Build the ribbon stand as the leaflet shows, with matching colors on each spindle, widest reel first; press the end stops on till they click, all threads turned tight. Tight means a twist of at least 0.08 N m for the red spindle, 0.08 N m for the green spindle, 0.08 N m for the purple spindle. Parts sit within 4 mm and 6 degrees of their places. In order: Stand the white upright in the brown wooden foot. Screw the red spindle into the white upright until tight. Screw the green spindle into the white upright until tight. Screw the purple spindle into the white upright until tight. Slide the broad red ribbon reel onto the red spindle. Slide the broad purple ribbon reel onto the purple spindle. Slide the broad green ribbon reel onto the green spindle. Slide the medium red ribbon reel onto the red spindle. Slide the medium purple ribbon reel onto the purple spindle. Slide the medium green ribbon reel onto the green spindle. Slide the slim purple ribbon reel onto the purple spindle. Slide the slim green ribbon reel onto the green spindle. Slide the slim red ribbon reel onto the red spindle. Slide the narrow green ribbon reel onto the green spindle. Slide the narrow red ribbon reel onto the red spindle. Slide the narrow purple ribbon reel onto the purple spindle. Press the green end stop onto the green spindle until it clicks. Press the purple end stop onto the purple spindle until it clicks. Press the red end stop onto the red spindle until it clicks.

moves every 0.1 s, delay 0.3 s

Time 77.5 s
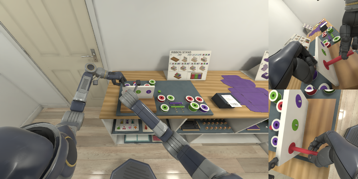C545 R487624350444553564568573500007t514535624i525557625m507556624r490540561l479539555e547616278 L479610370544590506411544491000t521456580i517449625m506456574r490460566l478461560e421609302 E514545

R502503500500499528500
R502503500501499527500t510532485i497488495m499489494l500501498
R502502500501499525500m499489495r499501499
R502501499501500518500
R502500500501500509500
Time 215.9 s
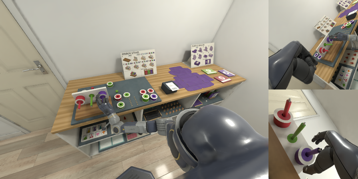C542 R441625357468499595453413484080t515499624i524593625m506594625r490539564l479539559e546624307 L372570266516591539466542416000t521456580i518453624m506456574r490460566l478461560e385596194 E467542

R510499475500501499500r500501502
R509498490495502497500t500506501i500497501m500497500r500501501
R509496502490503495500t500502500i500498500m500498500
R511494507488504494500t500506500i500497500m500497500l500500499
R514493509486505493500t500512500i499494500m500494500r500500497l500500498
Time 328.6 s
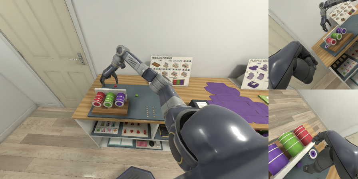C542 R455600377500600500405500469075t515502625i524592626m507592625r490540566l479539559e536573338 L372570267516591539466542416000t521456580i518453624m506456574r490460566l478461560e385595193 E467542

B533488527
B524491519
B513495510
hold
hold
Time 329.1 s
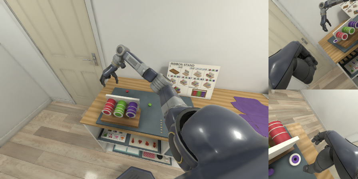C542 R456600376500600500405500469075t515502625i524592626m507592625r490540566l479539559e536573338 L373570266516591539466542416000t521456580i518453624m506456574r490460566l478461560e386595192 E467542

hold
hold
hold
hold
hold
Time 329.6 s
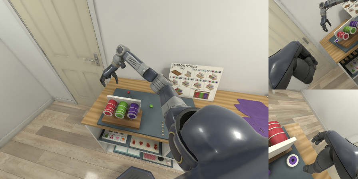C542 R455600377500600500405500469075t515502625i524592626m507592625r490540566l479539559e534573342 L372570266516591539466542416000t521456580i518453624m506456574r490460566l478461560e385596194 E467542

hold
hold
hold
R501511500
R501524500
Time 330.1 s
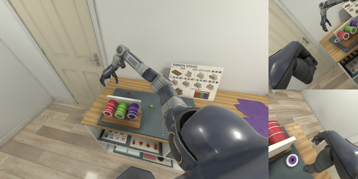C542 R455600377500600500405500469075t515502625i524592626m507592625r490540566l479539559e534573341 L372570266516591539466542416000t521456580i518453624m506456574r490460566l478461560e385595194 E467542

R502535499
R502543499
R502547500e501521494
R501548500e500519494
R501548499
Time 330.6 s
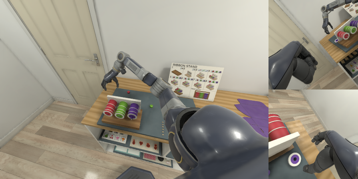C542 R456615377500600500405500469075t515502625i524592626m507592625r490540566l479539559e535582339 L372570266516591539466542416000t521456580i518453624m506456574r490460566l478461560e385595194 E467542

R501546499
R501540499
R501533499t500502500i500497500m500496500
R501524499t500503500i500496500m500495500
R501516499i500496500m500495500
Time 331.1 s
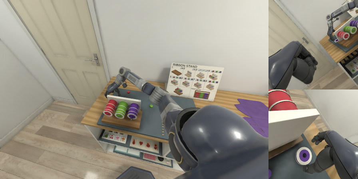C542 R456640377500600500405500469075t515502625i524592626m507592625r490540566l479539559e535592335 L372570266516591539466542416000t521456580i518453624m506456574r490460566l478461560e385595194 E467542

R501508499t500503500i500496500m500495500
Ri500496500m500495500
Rt500503500i500496500m500495500
Rt499503500i500496500m500495500
R501500500i500496500m500495500
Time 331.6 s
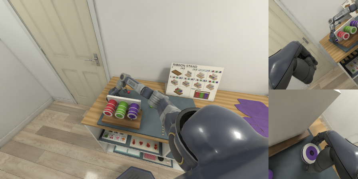C542 R456648377500600500405500469065t516506625i524586626m507585626r490540566l479539559e533595334 L372570266516591539466542416000t521456580i518453624m506456574r490460566l478461560e385595194 E467542

Rt500498500i500495500m500499500
Ri500495500
Rt500503500i500499500m500498500
R502497500t501513500i500497500m499494499r500500498l500501498
R502486499501502502500t501521498i499494499m499491498r500500497l500500497
R502473498503505504500t501521498i499491499m500490498r500500497l501500497e518499501
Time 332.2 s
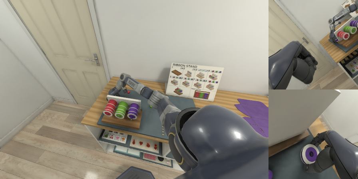C542 R456648377500600500405500469061t515505625i524580626m507581626r490540566l479539559e533595334 L372570266516591539466542416000t521456580i518453624m506456574r490460566l478461560e385595194 E467542

R503463498506508507500t500521497i499489498m500488497r500500497l501501498e527501498
R503456498509510510500r500500497l501501498e530505495
R502453497511511510500l500500498e528505494
R501452496511511509500i499490499r500500497l500500498e524502495
R501450497512511509500e519499497
